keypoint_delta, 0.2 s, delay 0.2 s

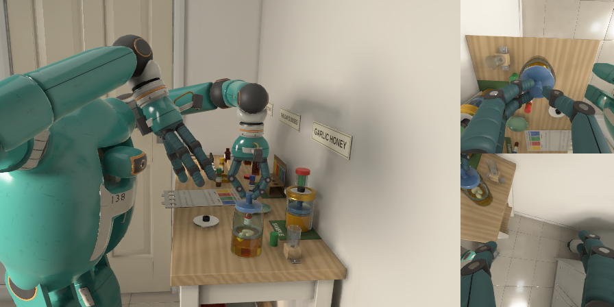R -61 192 618, 48 87 -10, 35 -30 -89, 126, tips 0 -75 145, 12 73 147, -12 73 147. L 61 300 846, 2 100 3, -99 2 -12, 11, tips 0 15 145, 12 -12 146, -12 -13 146. Base. Camera 466, 1 23 97, 100 -4 0

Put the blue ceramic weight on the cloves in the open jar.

R500500500t500500500i500500500m500500500 L500524500512500501490501498t500481491i500514494m500516493 B500500500
